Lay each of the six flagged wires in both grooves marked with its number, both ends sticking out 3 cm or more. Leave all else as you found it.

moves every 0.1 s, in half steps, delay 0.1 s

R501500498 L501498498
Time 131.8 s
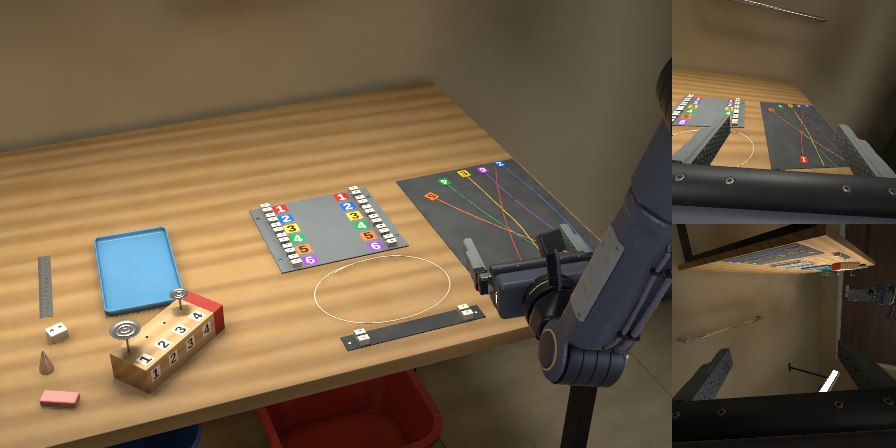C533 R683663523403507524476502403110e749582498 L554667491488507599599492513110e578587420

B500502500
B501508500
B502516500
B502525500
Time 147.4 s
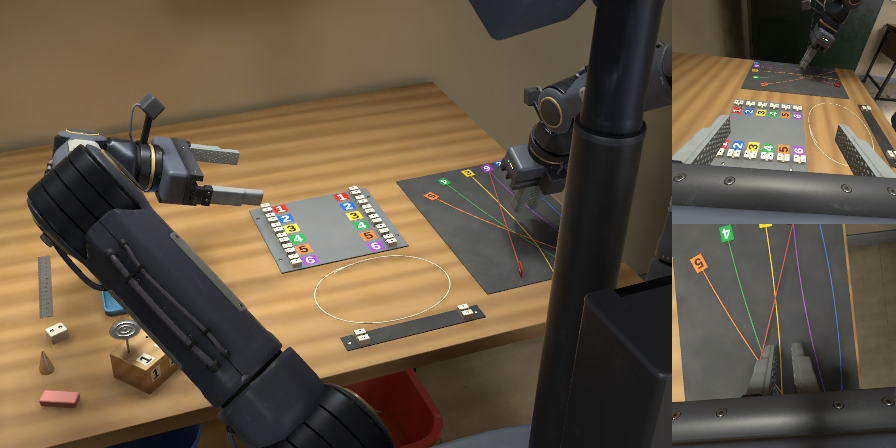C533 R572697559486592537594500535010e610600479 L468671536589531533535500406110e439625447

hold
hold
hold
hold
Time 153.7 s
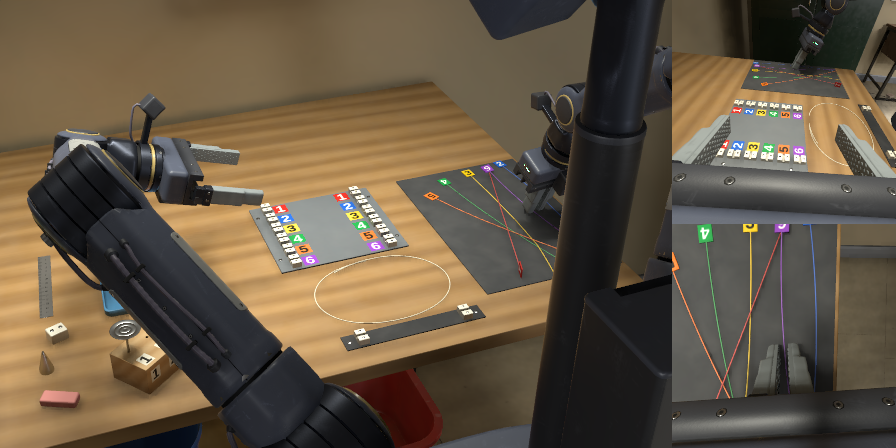C533 R576703566483592535590500544008e611604486 L469671536589531533535500406110e439625447

R502500501
hold
R500498500
R498502499500500500497
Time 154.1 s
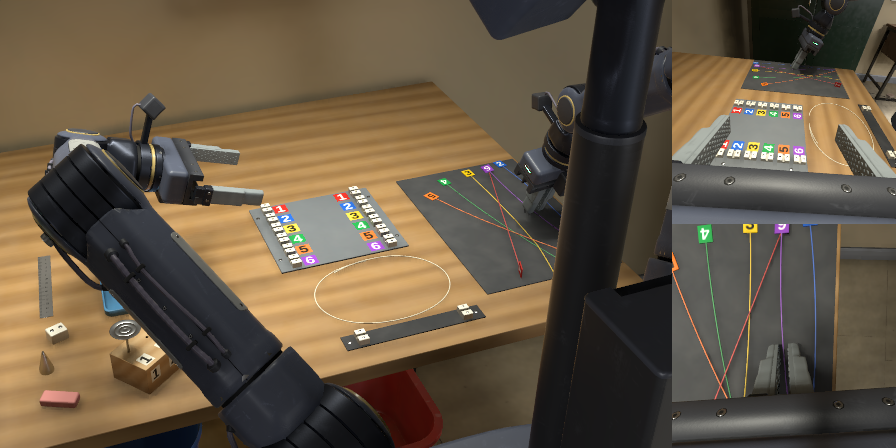C533 R576703567482592536589500545008e611604486 L469671536589531533535500406110e439625447

R498504499
hold
R501500498500500500497
hold
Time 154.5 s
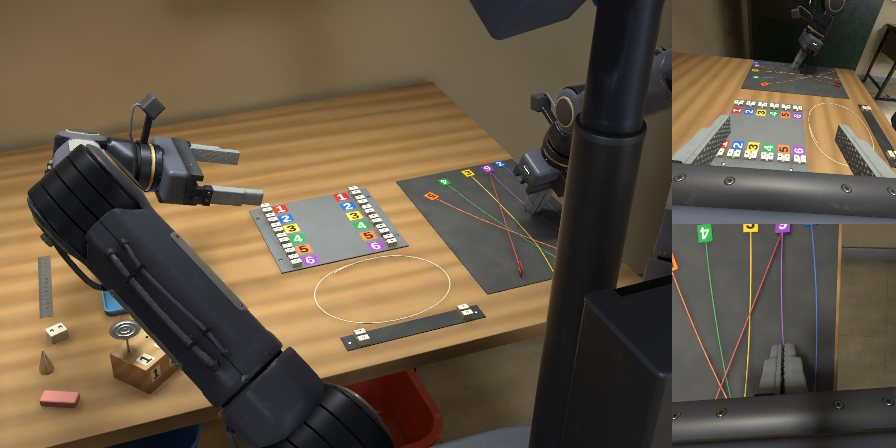C533 R576704567482592536589500545001e611605487 L469671536589531533535500406110e439625447

hold
R503500500500500500509
hold
hold
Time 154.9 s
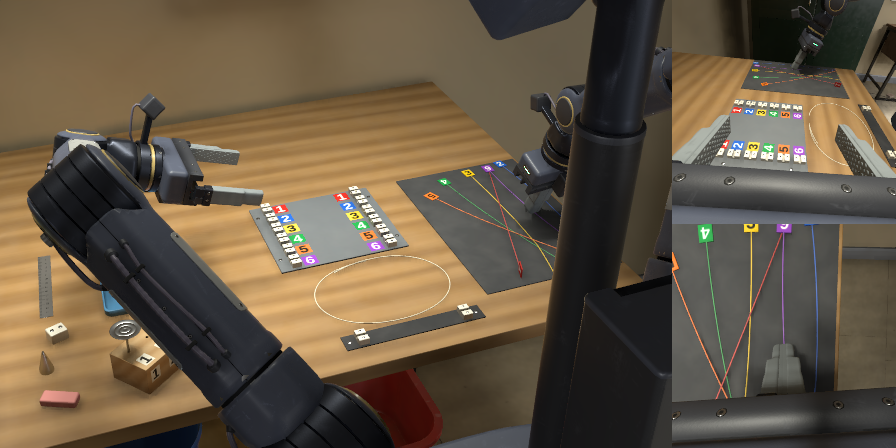C533 R576704567482592535589500545000e611605487 L469671536589531533535500406110e439625447

hold
hold
hold
hold
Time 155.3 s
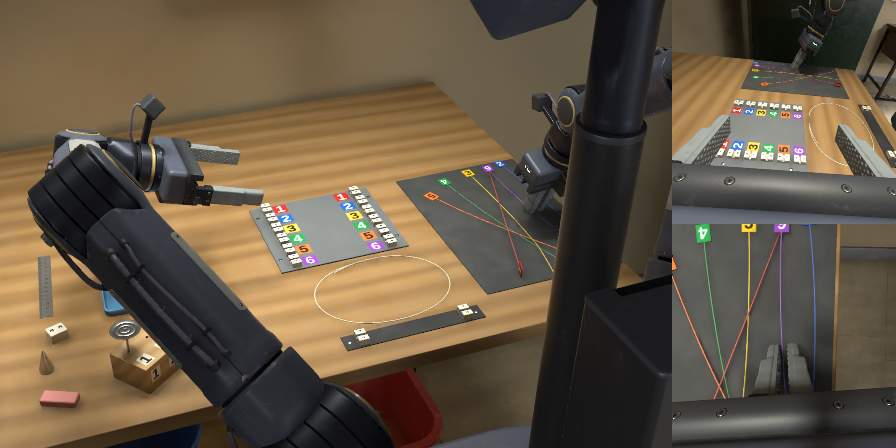C533 R577704567482592535589500545008e611605487 L469671536589531533535500406110e439625447

hold
R498500499500500500497
hold
hold
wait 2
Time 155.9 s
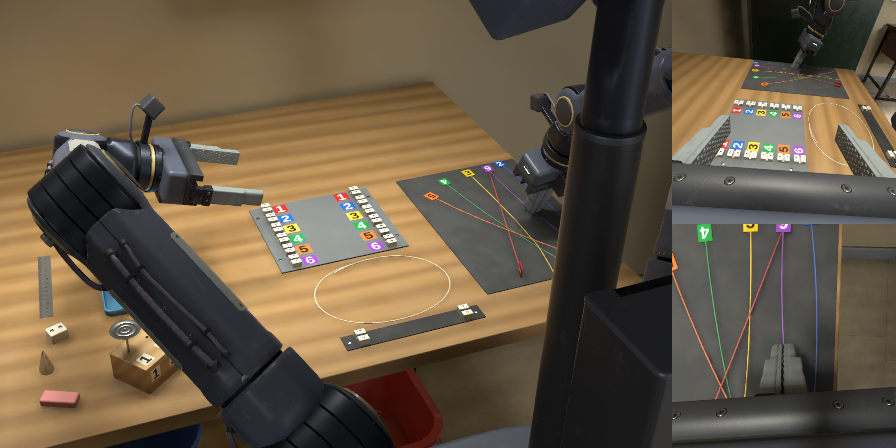C533 R576704567483592535589500545001e611605487 L469671536589531533535500406110e439625447

hold
R501492498
R501482498
R500468500
R500460500498500499500
R501458498496500499500
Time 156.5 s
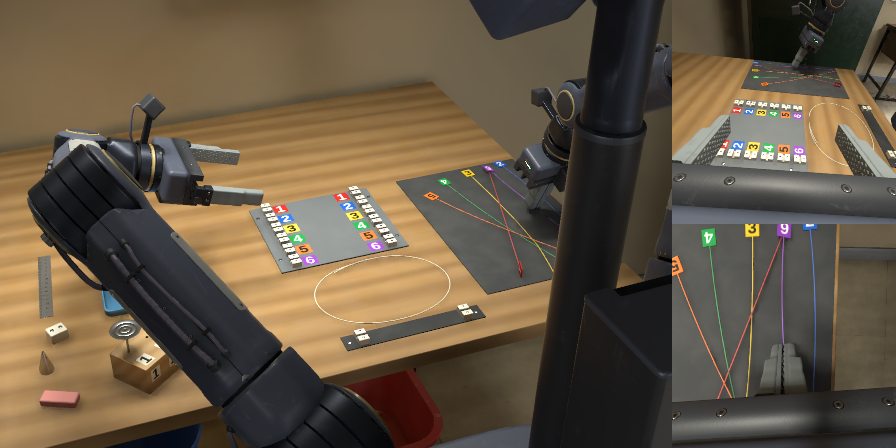C533 R576701567483592535589500545001e611604485 L469671536589531533535500406110e439625447

R501462498496500499500
R501474498
hold
hold
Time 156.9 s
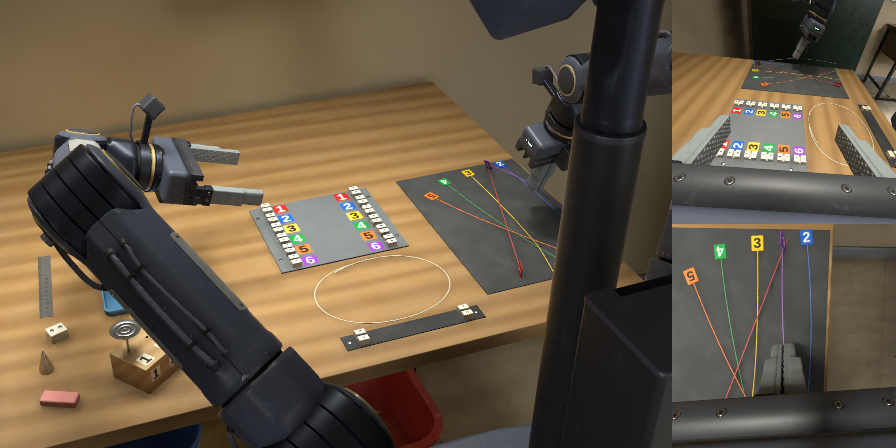C533 R576693567483593533589500545001e612603482 L469671536589531533535500406110e439625447

hold
hold
hold
hold
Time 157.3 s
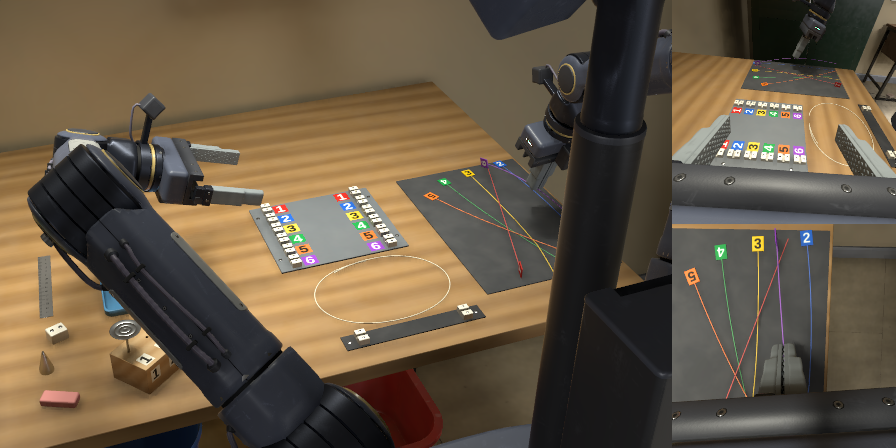C533 R576693567483593533589500545001e612602482 L469671536589531533535500406110e439625447

hold
hold
hold
hold
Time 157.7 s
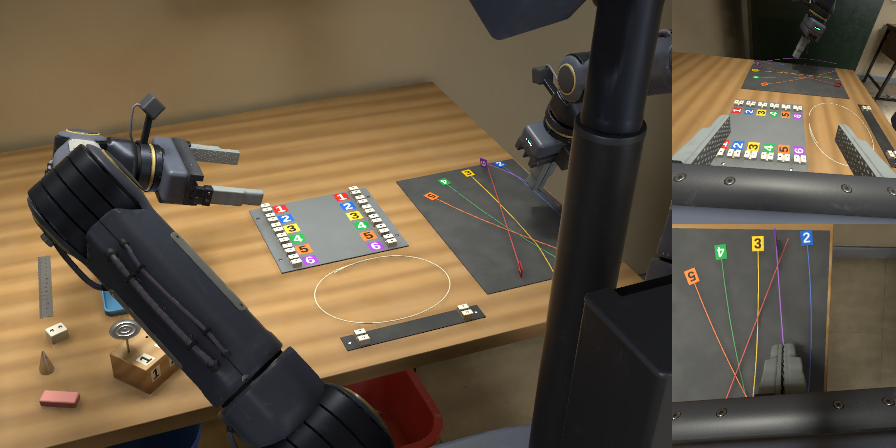C533 R576693567483593533589500545001e612602482 L469671536589531533535500406110e439625447

R486496492500492500500
R467494484501482498500
R437492471501468498500
R414494459501456498500
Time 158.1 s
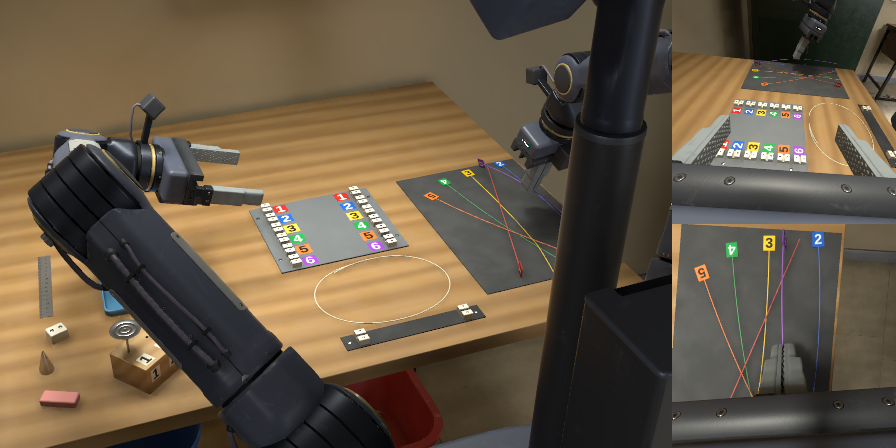C533 R573693565481593532586500551001e611602482 L469671536589531533535500406110e439625447

R398496453501448498500
R393496450501446498500
R390496448500444500500
R390498448500444500500
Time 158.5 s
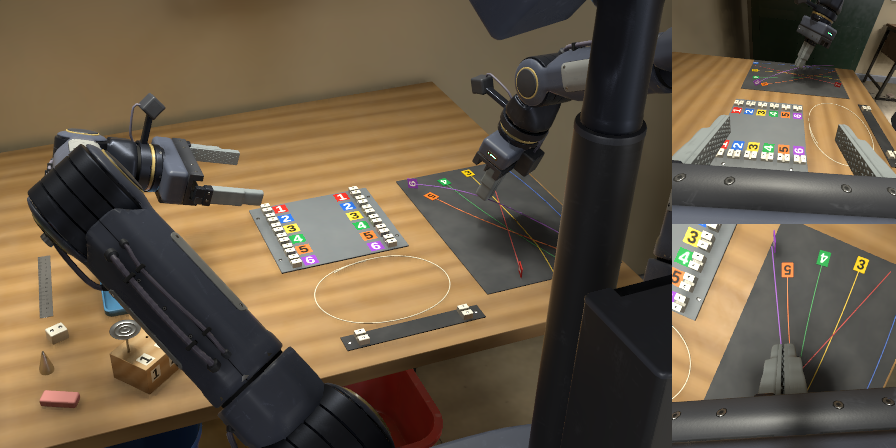C533 R555692557474593526567498575001e609603484 L469671536589531533535500406110e439625447

R392500449503444500500
R395500448503444500500
R397498448502446501500
R395500448500444500500
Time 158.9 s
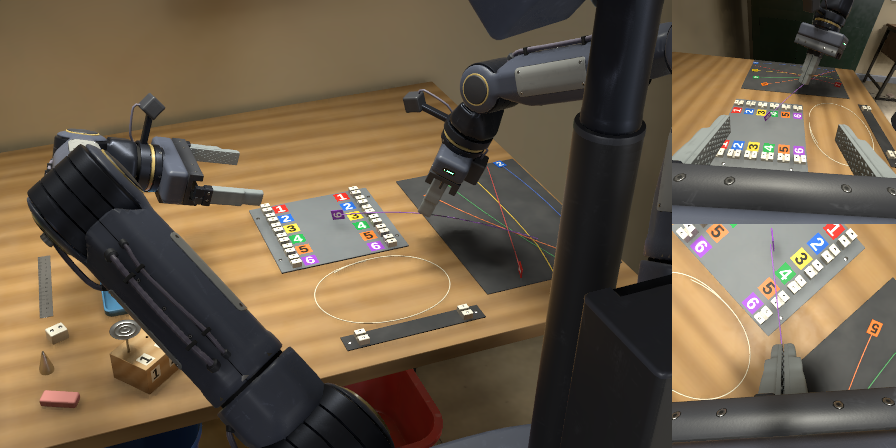C533 R529692545466593512526497597001e603605490 L469671536589531533535500406110e439625447

R398504451502446501500
R402506451502448501500
R419508458502456501500
R434512466502466501500
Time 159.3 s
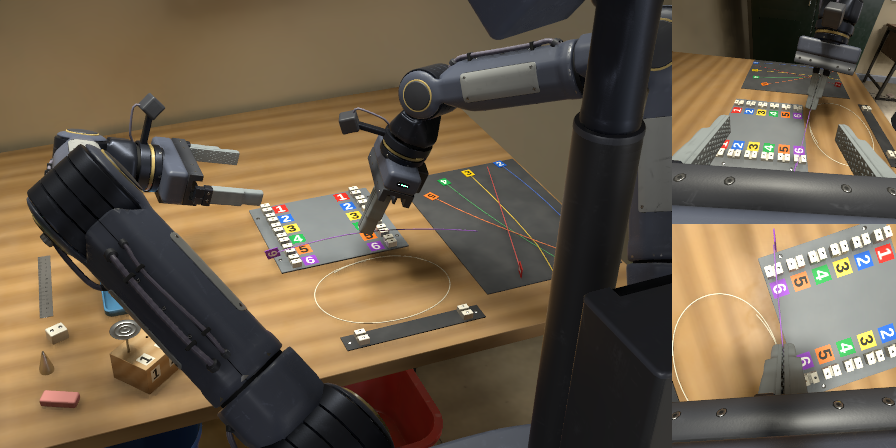C533 R507693534463593498485496599001e593611499 L468671536589531533535500406110e439625447

R459516479502478501500
R476516488500486500500
R490516503
R494518513
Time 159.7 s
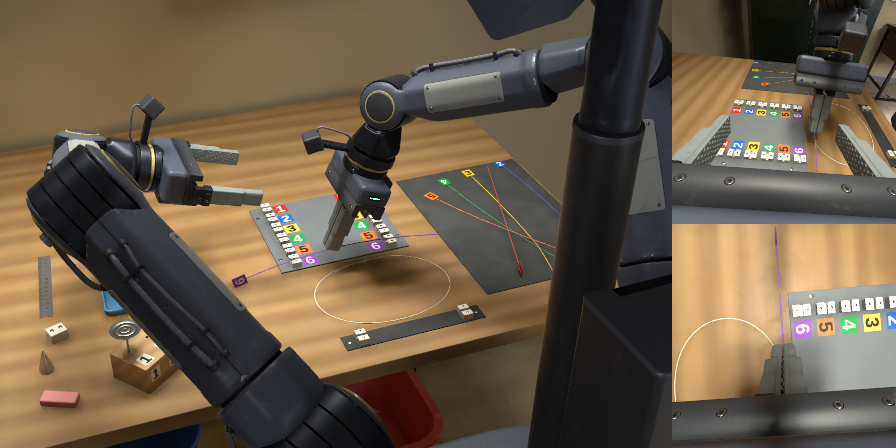C533 R497696529464593492467495594001e585615504 L468671536589531533535500406110e439625447

R496514519
R495512521
R496506519502498501500
R497502515e495516514
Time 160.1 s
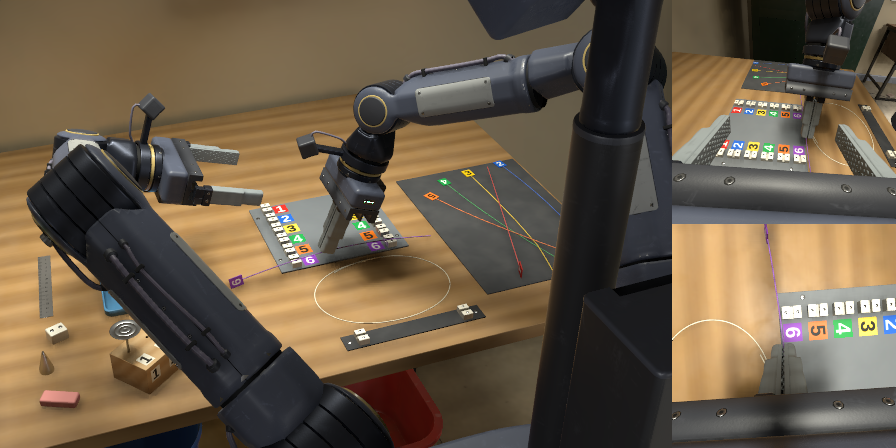C533 R495699532465593492466496594001e583618507 L468671536589531533535500406110e439625447

Re499510509
hold
hold
hold
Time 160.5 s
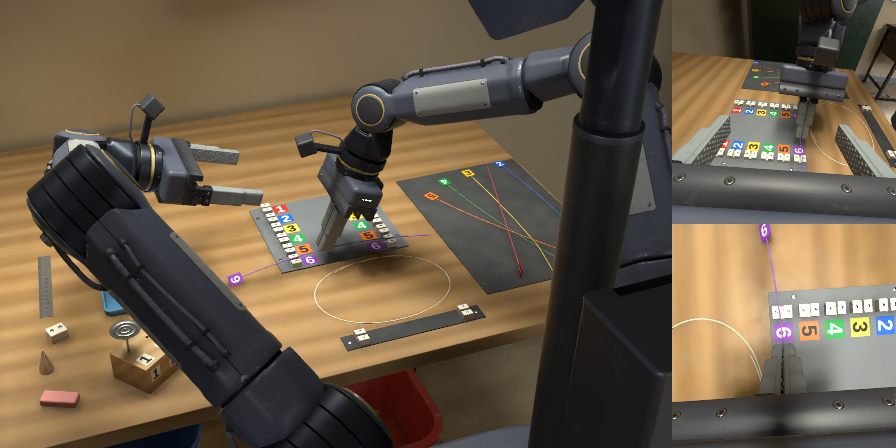C533 R494700535464593492465495594001e583620508 L468671536589531533535500406110e439625447

hold
hold
R500500503501500498500
R498502506
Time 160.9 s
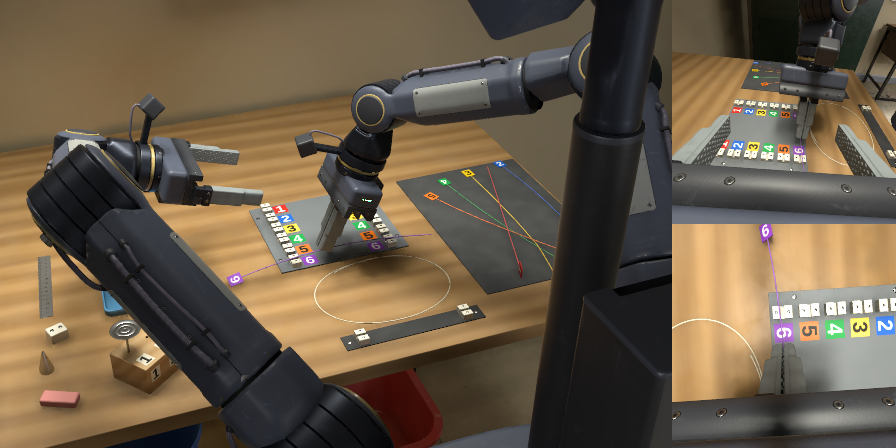C533 R494700535464593492465495594001e583620508 L468671536589531533535500406110e439625447

hold
hold
hold
hold
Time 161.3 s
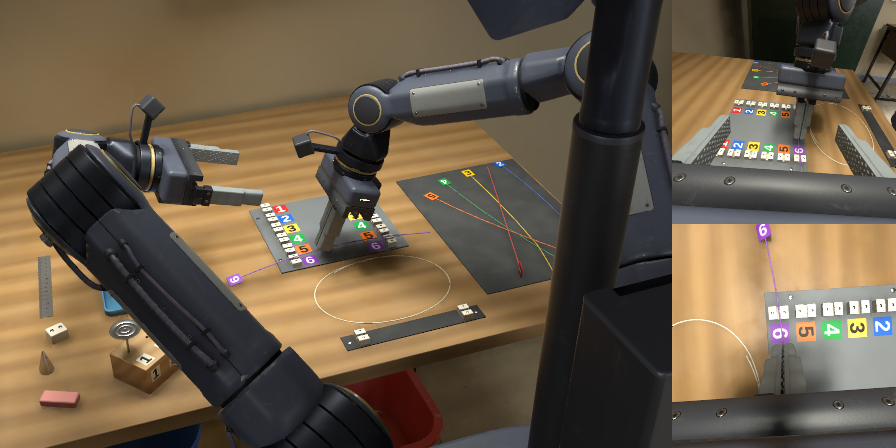C533 R494700536465593492465495594001e582620508 L468671536589531533535500406110e439625447

hold
hold
R503498500499500502500
hold
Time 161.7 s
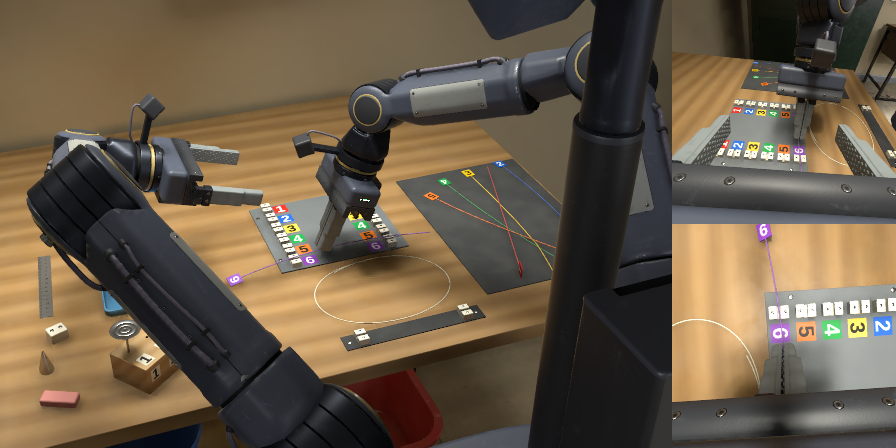C533 R494700536465593492465495594001e582620508 L468671536589531533535500406110e439625447

R501502498499500502500
R500506497498498503500
R501510498499498504500
R503510500498500506500
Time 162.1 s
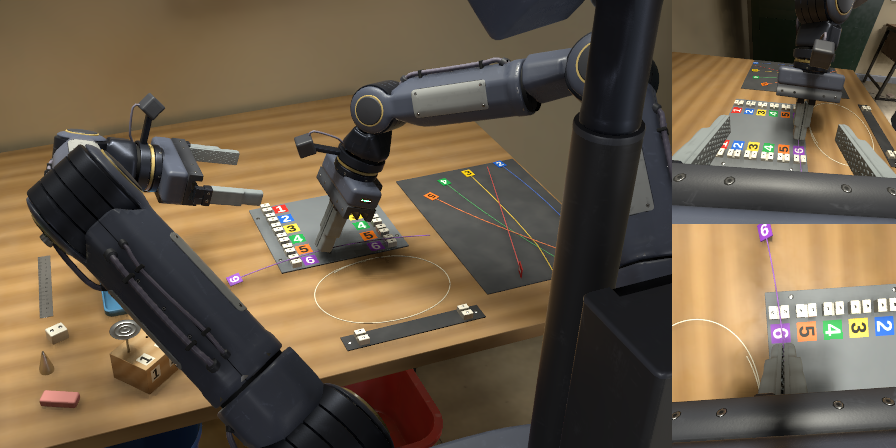C533 R494701536464593491465496594001e582621509 L468671536589531533535500406110e439625447

hold
hold
hold
hold
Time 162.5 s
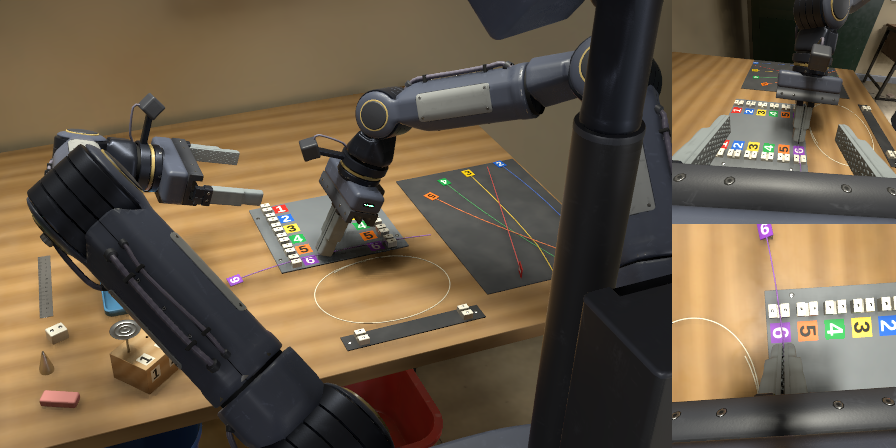C533 R494703536461592490465496594001e583622510 L468671536589531533535500406110e439625447

R501500498502500501515
hold
R503498500500500500500
hold
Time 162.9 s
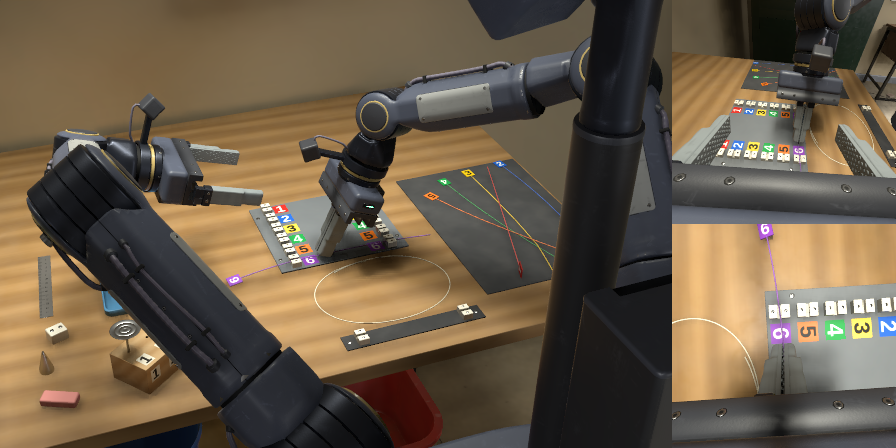C533 R494703536461592490465495594001e584622510 L468671536589531533535500406110e439625447

R501498498
hold
hold
hold
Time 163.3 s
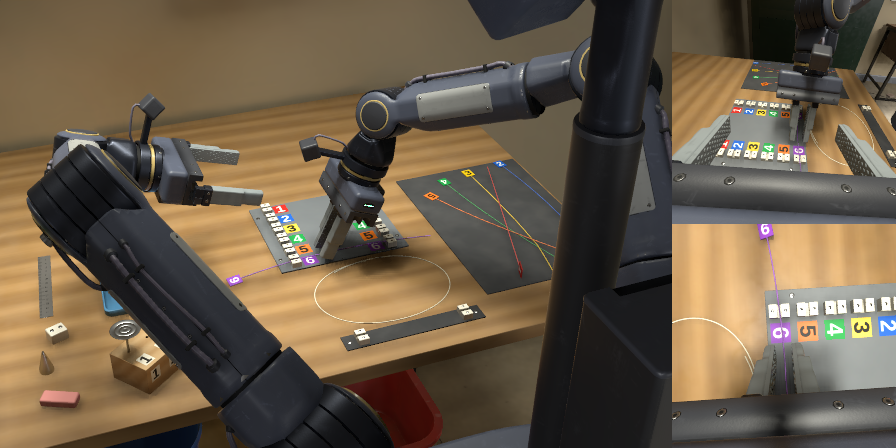C533 R494703536461592490465495594016e584622510 L468671536589531533535500406110e439625447

R501476498500500500493
R504456501500502500500
R520452507500510500500
R540462513500518500500
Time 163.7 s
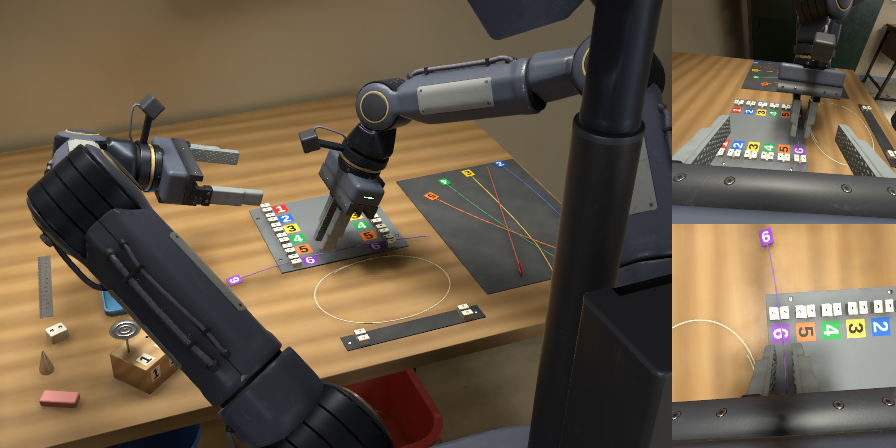C533 R494699536461592490465495594016e584620509 L468671536589531533535500406110e439625447

R566470524499532502500
R588478535499544502500
R607486543499554502500
R616494544499558502500
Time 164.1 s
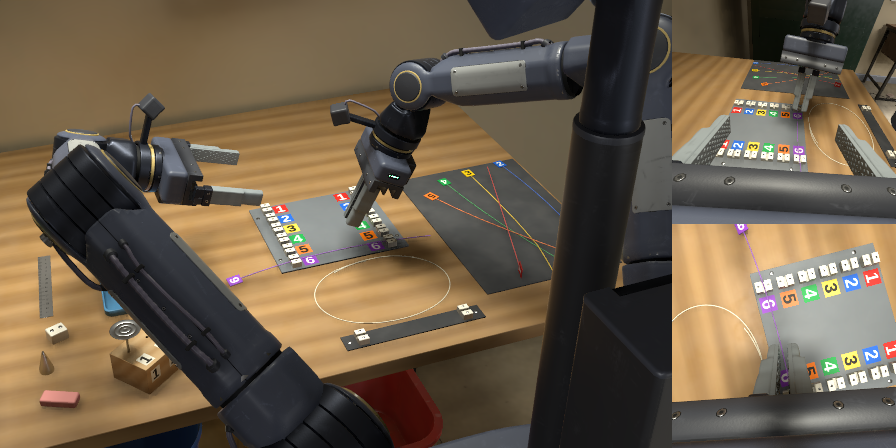C533 R507691541459591499488496599008e594613502 L468671536589531533535500406110e439625447

R620498545498560503500
R622498546498560503500
R620498548499560502500
R620498548499560502500
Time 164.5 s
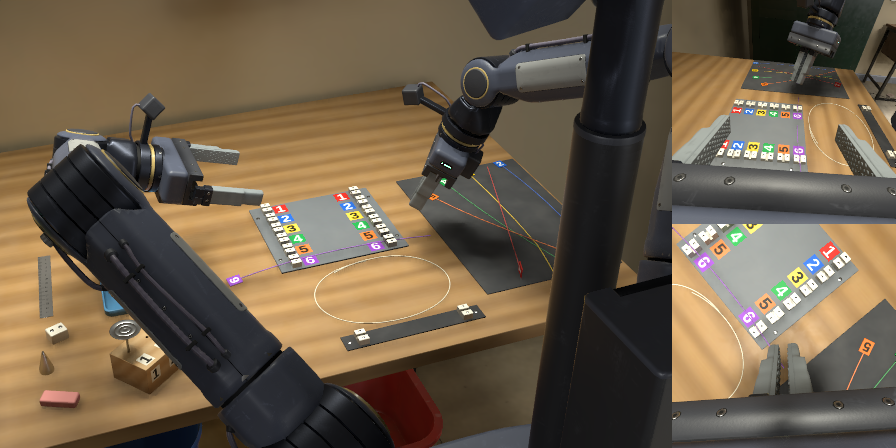C533 R532691551461591516532497595008e606606491 L469671536589531533535500406110e439625447

R620500545499560502500
R621500543499560502500
R618504544502558501500
R617512543502556501500
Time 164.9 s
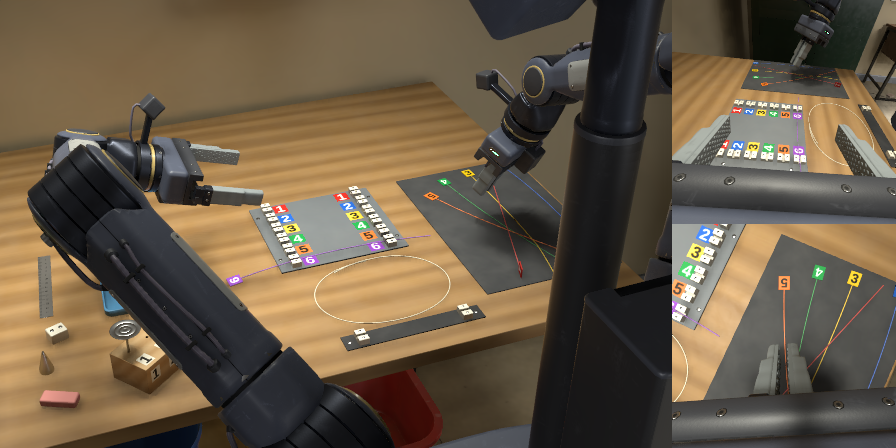C533 R555691560468590529566499575008e612603483 L469671536589531533535500406110e439625447

R600520535502548501500
R578524528502538501500
R552524517500526500500
R535520510500518500500
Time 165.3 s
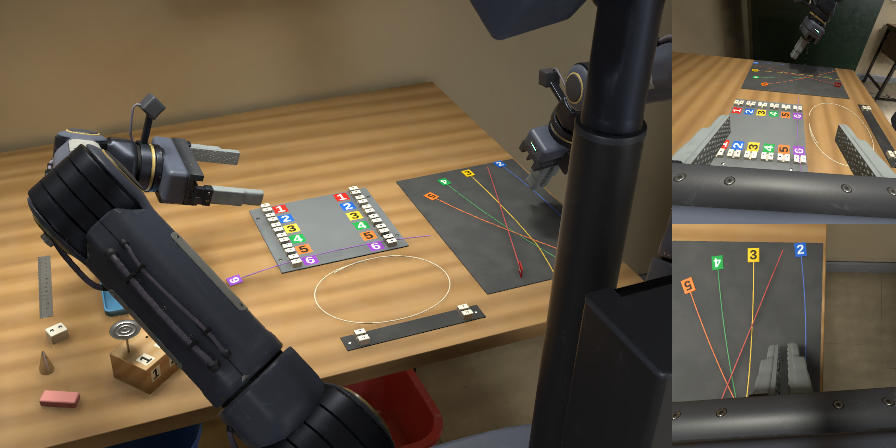C533 R579695570481590540591500542008e613603482 L469671536589531533535500406110e439625447

R514508505
hold
R501498498
R501498498
R501500498
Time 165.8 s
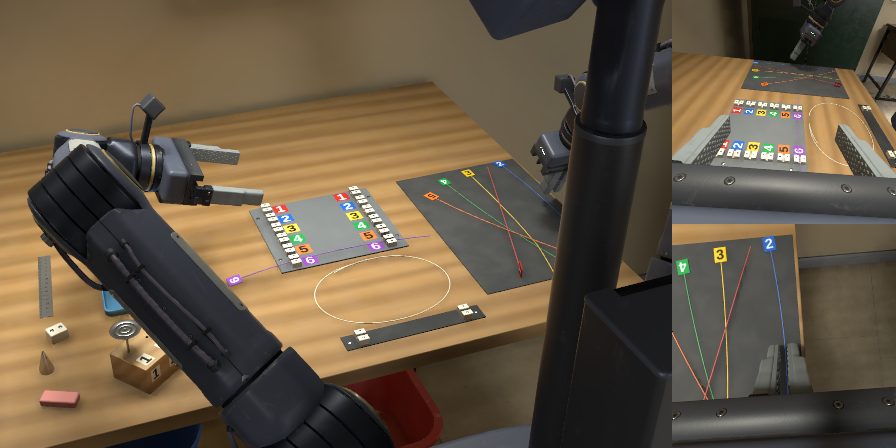C533 R584698571485590542594500535008e613603483 L469671536589531533535500406110e439625447

R501510498498500499500
R501520498497500498500
R500524500494500498500
R500522500
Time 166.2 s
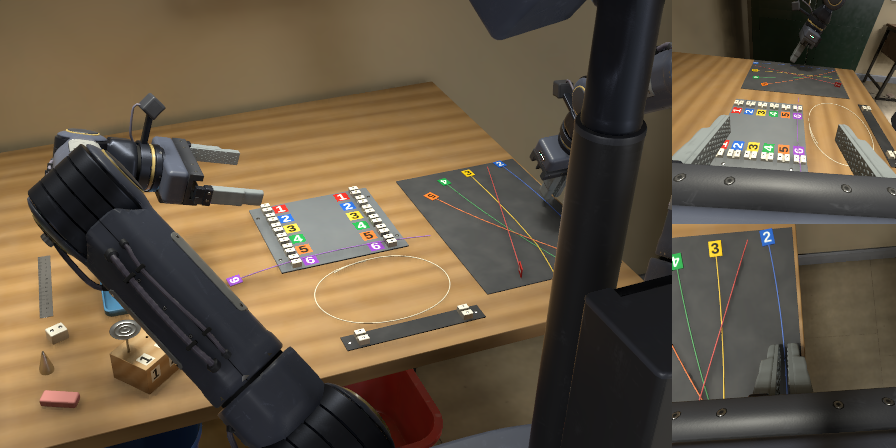C533 R584700571485590540594500535008e612604485 L469671536589531533535500406110e439625447

R501516498498500499500
R501510498
hold
hold
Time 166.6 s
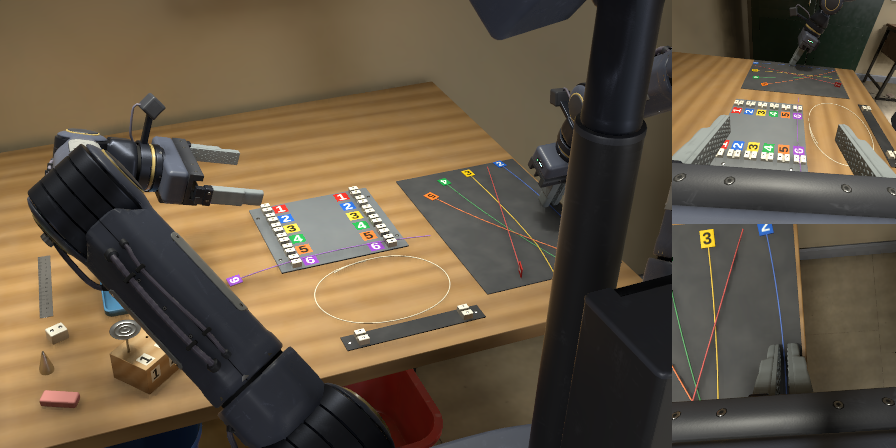C533 R584704572486591538594500535008e611605488 L469671536589531533535500406110e439625447

R501500498500500500497
hold
hold
hold
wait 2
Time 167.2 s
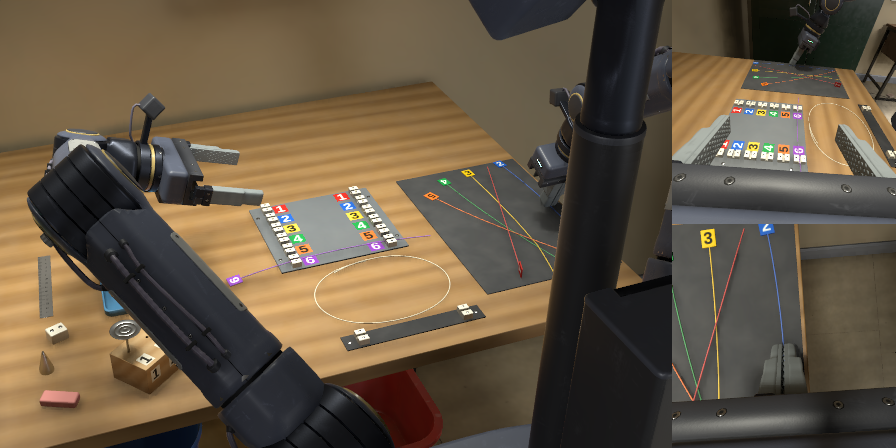C533 R583704572486591538594500535001e611605488 L469671536589531533535500406110e439625447

hold
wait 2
R501492498
R501482498
R500466500498500499500
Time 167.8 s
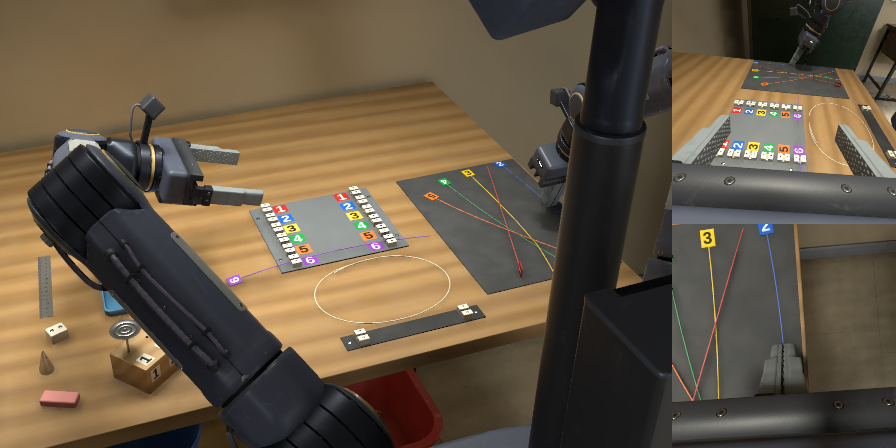C533 R584704571486591538594500535001e611605487 L469671536589531533535500406110e439625447

R498458499496500499500
R498458499496500499500
R500462500496500499500
R501476498
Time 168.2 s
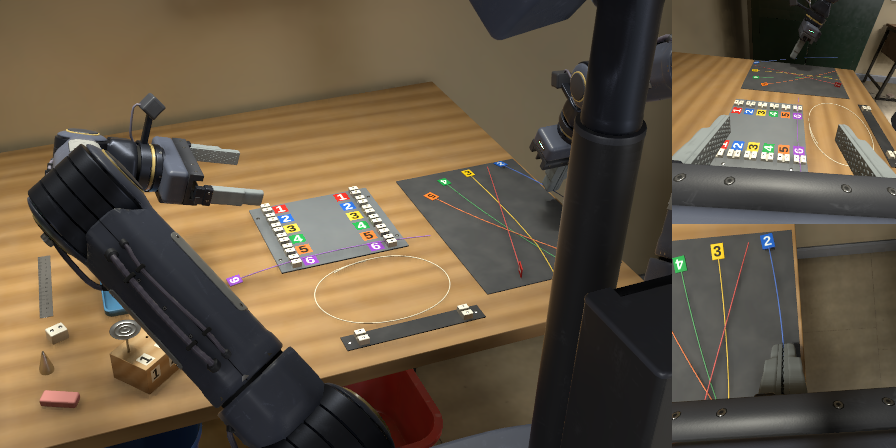C533 R584696572487592536594500535000e612604484 L469671536589531533535500406110e439625447

hold
hold
hold
hold
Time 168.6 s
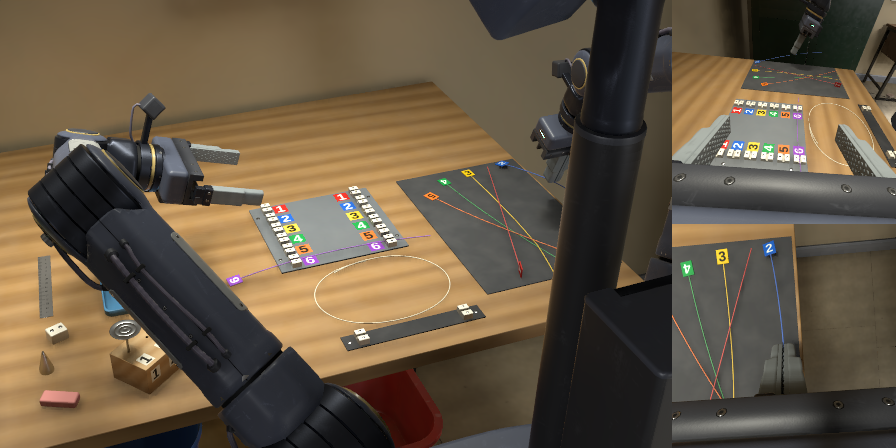C533 R584693572487593535594500535000e612603484 L469671536589531533535500406110e439625447

hold
R482498497501492498500
R462498495503484500500
R434498490506470499500
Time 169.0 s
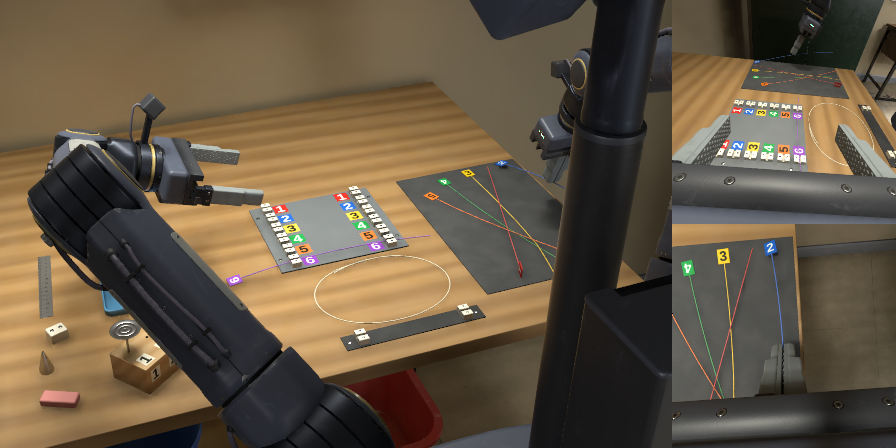C533 R582693572486593535593500537000e611603484 L469671536589531533535500406110e439625447

R407498486508456499500
R389498484508450499500
R387498484509448501500
R387498484510448502500
